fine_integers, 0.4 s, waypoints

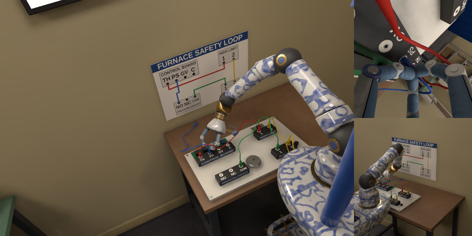R 453 319 75, -35 64 -68, -31 61 73, 0, tips 0 -5 130, 9 5 134, -8 4 134. Base. Camera -289 593 947, 76 -16 -63, -35 -92 -19
45312,31886,7500,6364,-26313,-11376,18,0,-501,13028,860,491,13398,-822,448,13413,0,0,0

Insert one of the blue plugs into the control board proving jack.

45312,31886,7500,6377,-26341,-11335,1562,0,-1613,13303,1422,833,13282,-1433,831,13290,0,0,1
